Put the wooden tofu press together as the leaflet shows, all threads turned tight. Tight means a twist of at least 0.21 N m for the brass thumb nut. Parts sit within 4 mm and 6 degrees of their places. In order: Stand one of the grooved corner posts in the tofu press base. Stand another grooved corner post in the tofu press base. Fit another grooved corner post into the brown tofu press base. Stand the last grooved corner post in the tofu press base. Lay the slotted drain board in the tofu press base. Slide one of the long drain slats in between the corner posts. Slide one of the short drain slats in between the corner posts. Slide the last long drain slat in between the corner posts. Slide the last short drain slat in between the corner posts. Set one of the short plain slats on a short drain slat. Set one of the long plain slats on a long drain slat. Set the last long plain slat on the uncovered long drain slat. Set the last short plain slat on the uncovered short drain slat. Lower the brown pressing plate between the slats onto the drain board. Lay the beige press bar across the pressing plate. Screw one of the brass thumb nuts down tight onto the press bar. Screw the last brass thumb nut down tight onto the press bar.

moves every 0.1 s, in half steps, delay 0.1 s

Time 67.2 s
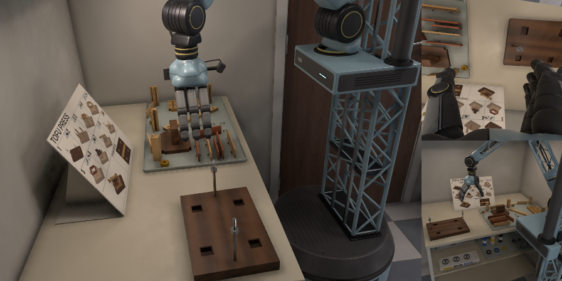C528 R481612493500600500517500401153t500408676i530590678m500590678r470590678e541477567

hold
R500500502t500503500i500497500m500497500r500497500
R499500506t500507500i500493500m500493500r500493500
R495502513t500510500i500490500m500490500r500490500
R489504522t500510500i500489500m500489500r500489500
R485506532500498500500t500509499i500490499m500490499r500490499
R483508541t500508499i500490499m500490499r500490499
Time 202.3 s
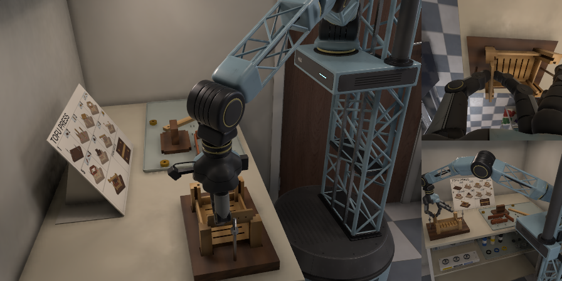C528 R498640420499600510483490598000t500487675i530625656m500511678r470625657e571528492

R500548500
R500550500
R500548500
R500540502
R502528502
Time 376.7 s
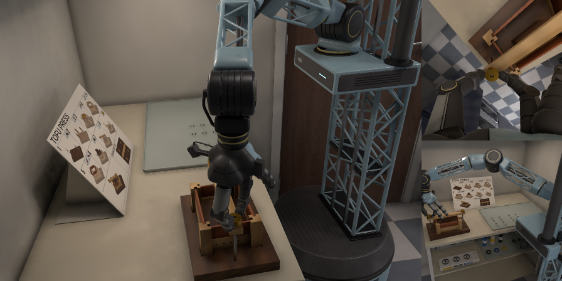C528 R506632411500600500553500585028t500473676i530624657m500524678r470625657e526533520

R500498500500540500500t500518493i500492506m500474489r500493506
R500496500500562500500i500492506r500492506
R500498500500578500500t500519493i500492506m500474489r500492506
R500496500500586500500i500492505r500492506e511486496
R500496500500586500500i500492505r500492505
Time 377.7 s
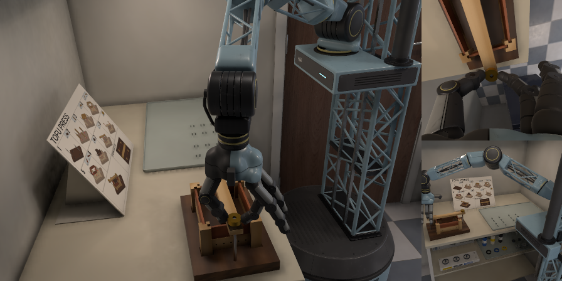C528 R506632411500600500595500469024t500475675i530601673m500522677r470602673e534526516

R500498500500590500500i500495502r500497501e516490491
R500498500500590500500
R500498500500590500500
R500496500500590500500r500498501
R498498500500590500500
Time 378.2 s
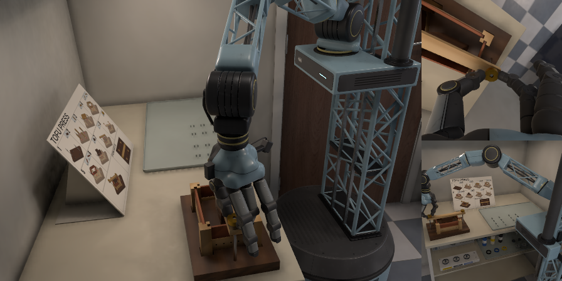C528 R506632410500600500541500409024t500475675i530595676m500522677r470598675e539522514

R498498500500590500500
R500498500500590502500
R498498500500592502500
R498496500500592500500e518492492
R498498502500590500500
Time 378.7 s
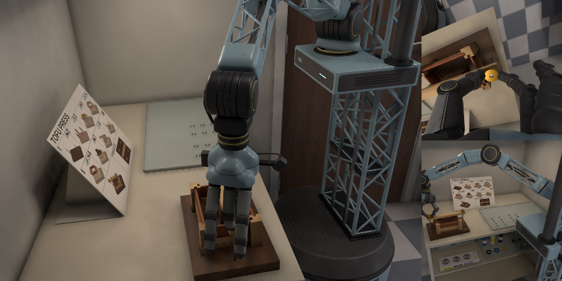C528 R506632410500600500458500409024t500475675i530595676m500522677r470596676e545520510

R498498502500590500500
R500498502500590500500
R500498502500590500500
R500498502500590500500
R500498502500590500500
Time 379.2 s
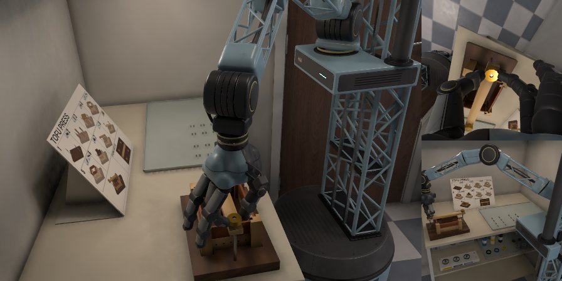C528 R506632410500600500405500470024t500475675i530595676m500522677r470596676e551518507

R500498502500590500500
R500498502500590500500
R500498502500590500500
R500498502500592500500
R500498502500592500500
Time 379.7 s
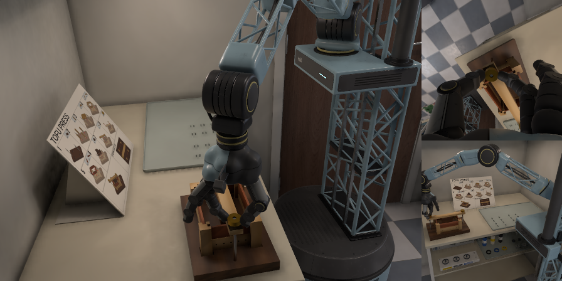C528 R506632411501600500414501551024t500475675i530595676m500522677r470595676e558517503

R500498502502590500500
R500498502502590500500
R502498502500590500500e521498490
R502498502500590502500
R500498502500586500500
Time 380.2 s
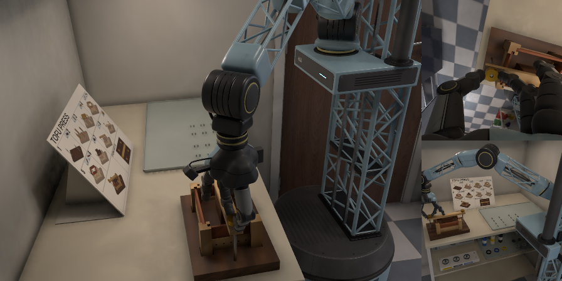C528 R506632411500600500482500598024t500474675i530595676m500522677r470595676e564517500

R500498502500570500500
R500498500500550500500
R500496500500526500500
R500496500500510500500
hold
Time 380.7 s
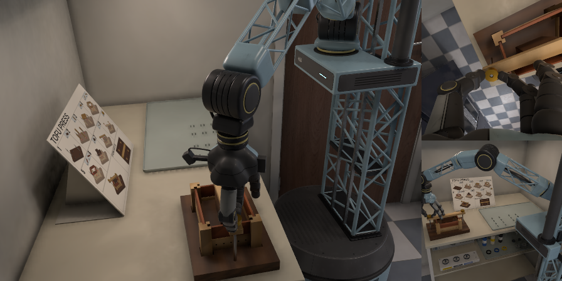C528 R506632411500600500529500596024t500475675i530595676m500522677r470595676e567518498

hold
R500498502
Rm500475490r500499500
R500496502t500509497m500488496
Rt500499500m500500501r500501500
R500494502m500501500r500501500
hold
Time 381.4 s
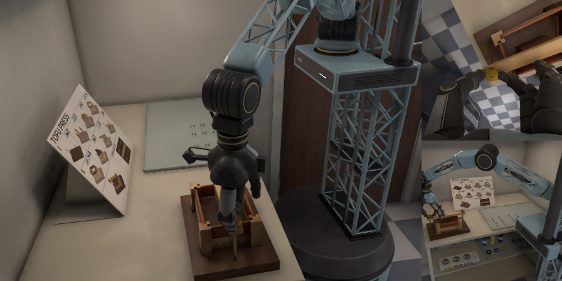C528 R506632411500600500529500596028t500473676i530595676m500524678r470596676e567517498

R500498500500486500500t500500499m500500499
R502500500500468500500t500499499m500501499
R500500502500446500500t500495500i500504498m500505500r500503498
R500500502500424500500t500494500i500515492m500506500r500515491
R500500500500412500500t500496501i500517491r500521487
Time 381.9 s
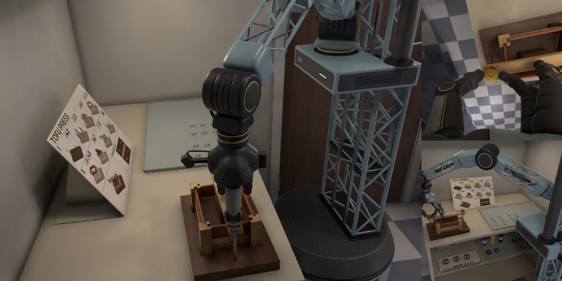C528 R506632411500600500492500600035t500470675i530599674m500528677r470599674e564517500

R500500500500410500500i500516490r500519488
R500498500500410500500i500515490r500514490
R500498500500410500500i500513491m500500501r500510492
R500500500500410500500i500510492
R500500500500410500500
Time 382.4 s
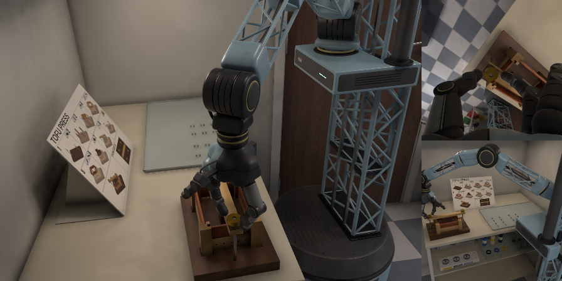C528 R506632411500600500420500560040t500468676i530622659m500530678r470623659e558517503

R500500502500410500500i500503497r500502498
R500498502498410500500i500504496e467500520
R500498500500410500500
R500498500500410500500
R502500498500410500500i500503497
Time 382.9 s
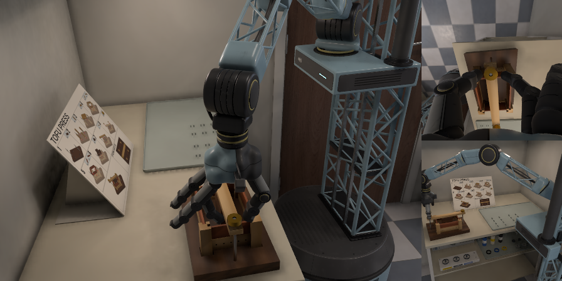C528 R506632410500600500402500480040t500468676i530622660m500530678r470624657e551518507

R500500502500410500500
R500500502500410498500
R500500500500410498500
R502500500500410500500i500503497
R502500502500410500500
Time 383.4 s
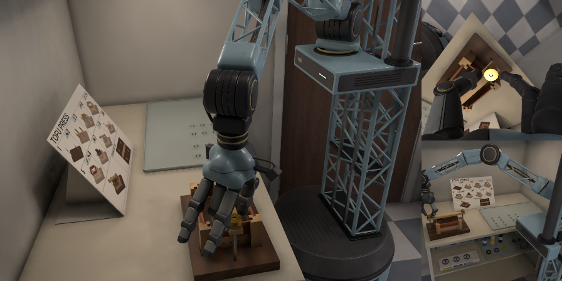C528 R506632410500600500450500413040t500468676i530621661m500530678r470624657e545519510

R502498500500410500500
R500500500500410500500i500503497
R500500500500410500500
R500500500500410500500i500503497
R500498500500410500500i500503497e472514514
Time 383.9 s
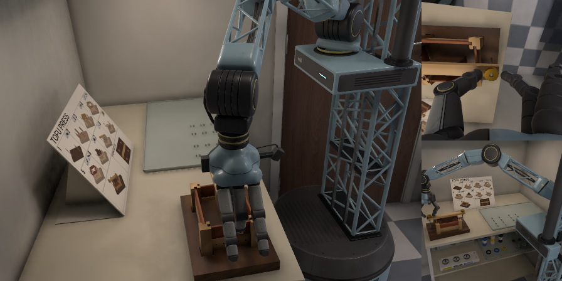C528 R506632410500600500531500405040t500468676i530619662m500530678r470625657e540522513

R502500502500410500500i500506495
R500500502500410500500
R500500500500410500500
R500500500500410500500
R502500502500412500500
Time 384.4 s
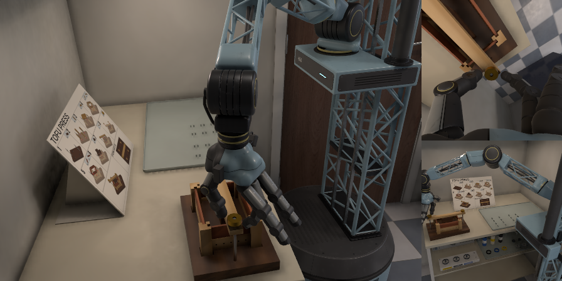C528 R506632410500600500592500460040t500468676i530624658m500530678r470625657e534525517

R500500502500414500500
R500498500500414500500
R500500500500414500500
R500500502500414500500e481518512
R500500502500414500500
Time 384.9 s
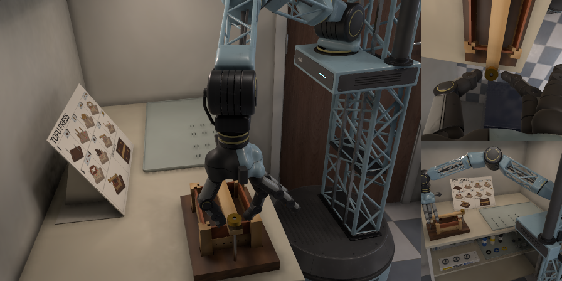C528 R506632411500600500592500539040t500468676i530624657m500530678r470625657e529529519

R500500502500414500500
R500500500500426500500
R500500500500442500500
R500500500500464500500
hold
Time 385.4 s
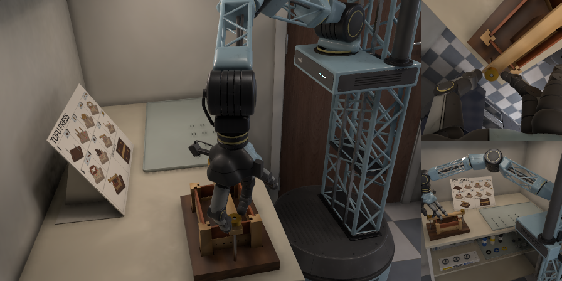C528 R506632411500600500554500584040t500468676i530624657m500530678r470625657e526533520

hold
hold
Rt500503500m500497500
R502502500t500507500m500493500
Rt500510500m500490500
Rt500506500m500494500
